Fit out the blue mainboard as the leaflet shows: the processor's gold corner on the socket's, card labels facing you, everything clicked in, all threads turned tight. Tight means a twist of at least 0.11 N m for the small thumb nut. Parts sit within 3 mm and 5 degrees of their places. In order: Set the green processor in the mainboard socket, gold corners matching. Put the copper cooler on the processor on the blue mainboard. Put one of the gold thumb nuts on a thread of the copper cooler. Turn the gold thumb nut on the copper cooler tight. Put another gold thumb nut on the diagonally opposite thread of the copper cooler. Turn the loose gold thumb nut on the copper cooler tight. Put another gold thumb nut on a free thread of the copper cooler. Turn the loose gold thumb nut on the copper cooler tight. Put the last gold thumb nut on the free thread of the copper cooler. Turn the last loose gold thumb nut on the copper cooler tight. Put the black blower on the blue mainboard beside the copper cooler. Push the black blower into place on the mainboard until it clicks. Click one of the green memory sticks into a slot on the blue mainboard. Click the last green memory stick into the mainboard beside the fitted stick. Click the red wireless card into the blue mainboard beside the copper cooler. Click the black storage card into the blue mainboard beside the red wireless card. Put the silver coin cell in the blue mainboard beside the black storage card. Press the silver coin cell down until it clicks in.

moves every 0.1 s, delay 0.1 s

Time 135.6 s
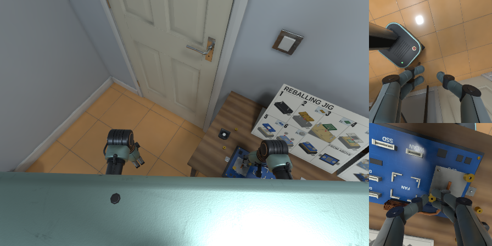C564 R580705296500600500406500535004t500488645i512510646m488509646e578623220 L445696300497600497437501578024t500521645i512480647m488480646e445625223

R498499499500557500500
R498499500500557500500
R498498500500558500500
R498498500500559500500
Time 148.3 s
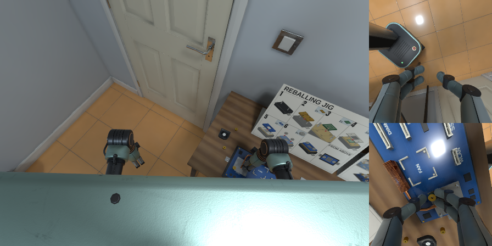C564 R580705297500600500428500430015t500483645i512516647m488515646e579623220 L445696300497600497437501578024t500521645i512480647m488480646e445625223

R499500499500450500500
R499500499500470500500
hold
hold
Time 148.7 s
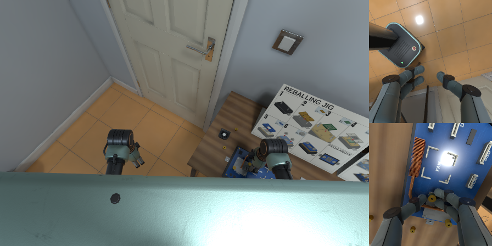C564 R580705297500600500478500402015t500483645i512516647m488515646e578623221 L445696300497600497437501578024t500521645i512480647m488480646e445625223

Rt500501500i500498500m500499500
Rt500505500i500495500m500496500
Ri500495500
Rt500505500i500494500m500496500
Rt500505500i500500499m500495500
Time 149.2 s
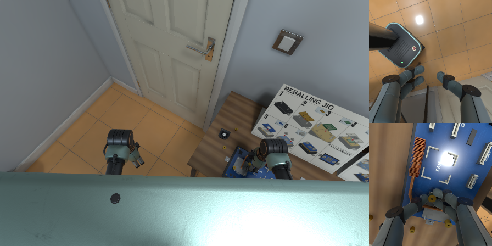C564 R580705297500600500478500402008t500487646i512512647m488513646e578623221 L445696300497600497437501578024t500521645i512480647m488480646e445625223

Rt500502499i500498499m500499500
Rt500505497i500495497m500497498
Rt500507496i500492497m500496497
Rt500506497i500493498m500496498
R500499499501517500500
R500498499501540500500
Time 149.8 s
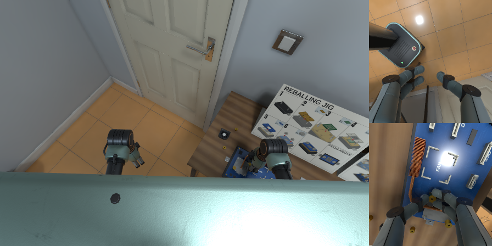C564 R580705297500600500475500403005t500489645i512511646m488511646e578623221 L445696300497600497437501578024t500521645i512480647m488480646e445625223

R500499499500553500500i500495498
R500499499500556500500t500506497
R500499499500558500500t500508497i500494498m500495498
R500499499500558500500m500494498
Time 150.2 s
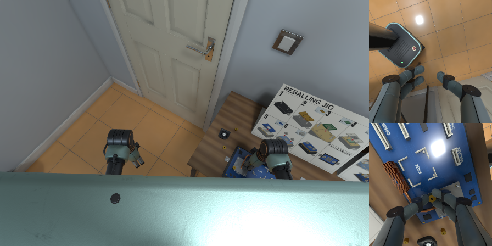C564 R580705296500600500414500448005t500489645i512510646m488511646e578623221 L445696300497600497437501578024t500521645i512480647m488480646e445625223

R499499499500557500500
R499499499500558500500i500493497
R499499499500558500500t500508496
R499499499500557500500
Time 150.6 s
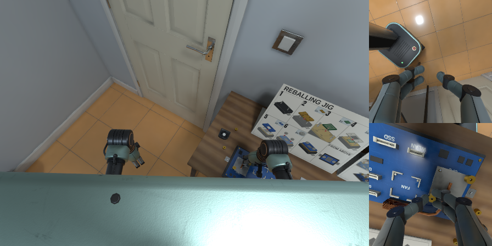C564 R580705296500600500405500531004t500489645i512510646m488510646e578623220 L445696300497600497437501578024t500521645i512480647m488480646e445625224

R499499499500556500500
R499499500500558500500
R499499500500558500500
R499499500500557500500
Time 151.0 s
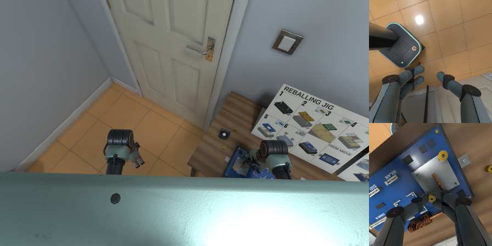C564 R580705296500600499461500592004t500488645i512510646m488510646e578623220 L445696300497600497437501578024t500521645i512480647m488480646e445625223

R499499500500557500500
R499499500500557499500
R499499501500558499500
R499499501500557500500
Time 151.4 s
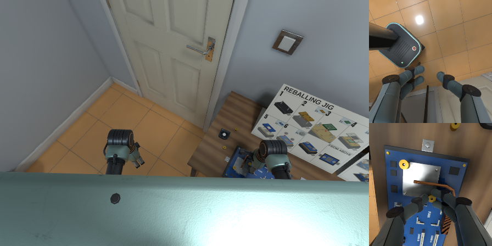C564 R579705296500600499544501590004t500488645i512510646m488510646e578623220 L445696300497600497437501578024t500521645i512480647m488480646e445625223

R500499501500557500500t500509496i500495498
R500499501500557500500
R500499501501558500500
R500499501501558500500
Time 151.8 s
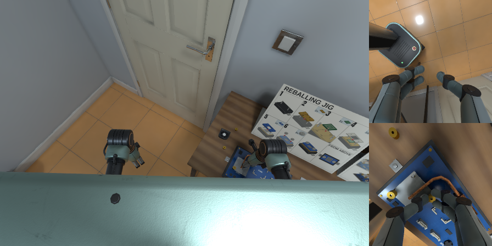C564 R579705296500600499596501527004t500488645i512509646m488510646e578623221 L445696300497600497437501578024t500521645i512480647m488480646e445625223

R500499501500558500500
R500499501500559500500
R501499500500558500500
R501499500500557500500
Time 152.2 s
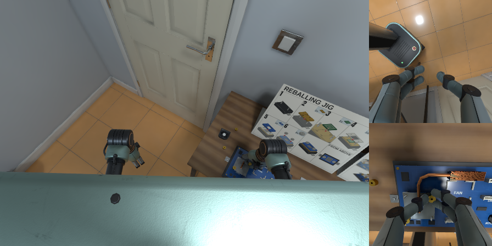C564 R579705297499600500584501445004t500489645i512509646m488510646e578623221 L445696300497600497437501578024t500521645i512480647m488480646e445625223

R501499500500558500500
R501499500500546500500t500505498i500497499m500497499
R500499499500524500500t500501500i500499500m500499500
Rt500498500i500501500m500501500
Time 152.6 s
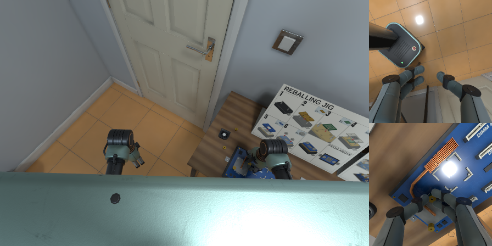C564 R579705297499600500525501403005t500489645i512510646m488511646e578623221 L445696300497600497437501578024t500521645i512480647m488480646e445625223

Rt500497500i500502500m500502500
Rt500496500i500504500m500504500
Rt500497500
hold
Rt500499500i500503500
R500498499500489500500t500499500m500501500
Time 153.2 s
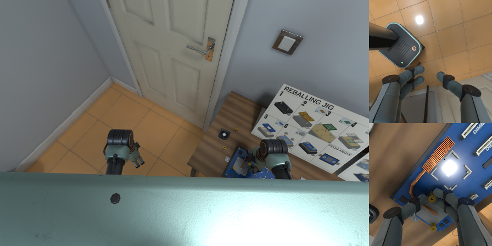C564 R579705297500600500523500403014t500484645i512514647m488515646e578623221 L445696300497600497437501578024t500521645i512480647m488480646e445625223

R499497499500467500500t500499500m500501500
R499497499500449500500t500499500m500501500
R499498499500443500500
R499498498500442500500m500501500
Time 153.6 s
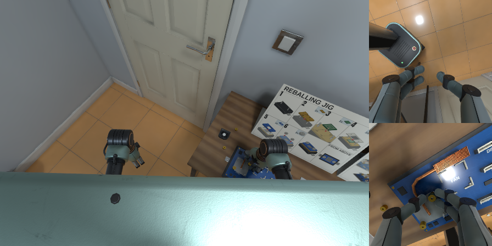C564 R579705297499600500561500421016t500483645i512516647m488516646e578623221 L445696300497600497437501578024t500521645i512480647m488480646e445625223

R499499498500441500500
R499500498500443500500
R500499498500442500500
R500499498500442500500
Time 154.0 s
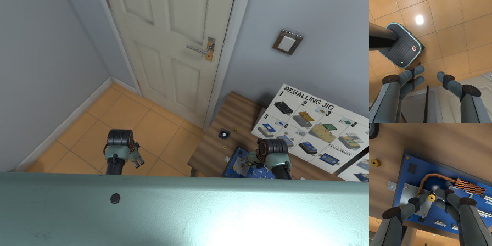C564 R579705296500600499600500496017t500483645i512516647m488517646e578623220 L445696300497600497437501578024t500521645i512480647m488480646e445625223

R500499498500442500500
R500499499500443500500
R501499499500442500500
R501499499500441500500
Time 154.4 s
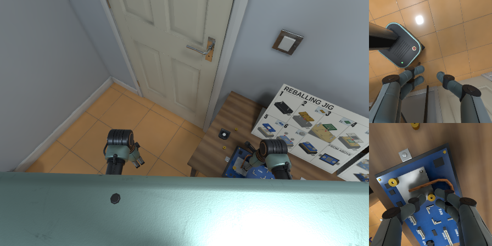C564 R579705296500600499569500572017t500483645i512516647m488517646e578623220 L445696300497600497437501578024t500521645i512480647m488480646e445625223

R501499499500443500500
R501499499500441501500
R501499500500442501500
R501500500500442500500
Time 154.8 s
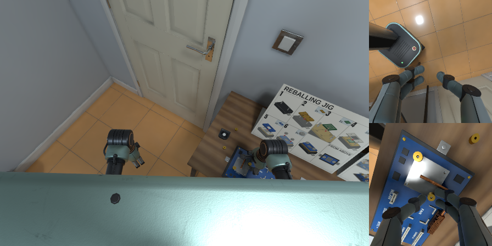C564 R580704296500600499490501599017t500483645i512516647m488517646e578623220 L445696300497600497437501578024t500521645i512480647m488480646e445625223

R501500500500441500500
R500499500500441500500
R500499500500443500500
R500499500500443500500
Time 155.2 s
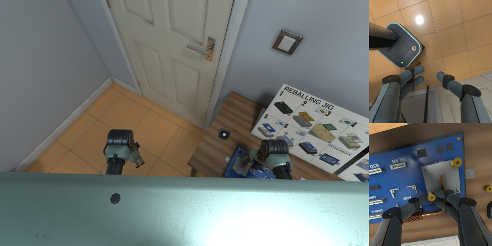C564 R580705296500600500417500556017t500483645i512516647m488517646e579623220 L445696300497600497437501578024t500521645i512480647m488480646e445625223

R500499501500442500500
R499500501501442500500
R497501501500442500500
R496501501500443500500
